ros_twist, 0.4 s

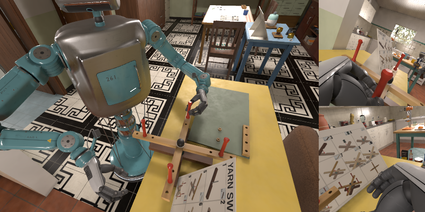R 519 -206 141, 40 66 -64, 85 -52 0, 39, tips 15 20 124, 21 74 125, 4 74 125. L 401 216 127, -6 -93 -37, -99 11 -11, 8, tips 16 -35 124, 21 -58 125, 4 -58 125. Base. Camera 759 -207 678, -60 41 -69, 59 81 -4

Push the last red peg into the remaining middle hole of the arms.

right_twist: {linear: {x: 0.000, y: 0.000, z: 0.000}, angular: {x: 0.00, y: 0.00, z: 0.00}}
right_gripper: {position: 0.039}
right_thumb: {thumb_x: 0.000, thumb_y: 0.000, thumb_z: 0.000}
right_index: {index_x: 0.000, index_y: 0.000, index_z: 0.000}
right_middle: {middle_x: 0.000, middle_y: 0.000, middle_z: 0.000}
left_twist: {linear: {x: 0.003, y: -0.004, z: 0.013}, angular: {x: 0.06, y: 0.04, z: 0.00}}
left_gripper: {position: 0.000}
left_thumb: {thumb_x: 0.003, thumb_y: 0.036, thumb_z: 0.012}
left_index: {index_x: 0.003, index_y: -0.023, index_z: 0.008}
left_middle: {middle_x: -0.001, middle_y: -0.011, middle_z: 0.005}
cmd_vel: {linear: {x: 0.000, y: 0.000}, angular: {z: 0.000}}
